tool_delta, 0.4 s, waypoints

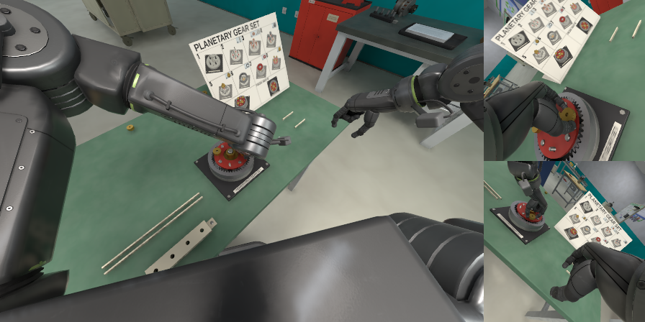R 265 304 296, 0 100 1, -74 -1 67, 25, tips 12 13 105, 12 66 106, 5 36 62, -9 33 55, -18 33 50. L 6 404 297, 0 100 0, 30 0 -96, 13, tips 12 -22 105, 13 -58 105, 5 -36 62, -8 -34 55, -18 -33 50. Base. Head -13 57. Camera 485, 0 84 54, 100 0 0

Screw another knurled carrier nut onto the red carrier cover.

R500501500500500500501t500501500i500499500m500501500r500500500l500500500 L500500501500500513487t502483494i502514496m500500495r500500497l501499496 B500500500 E501500
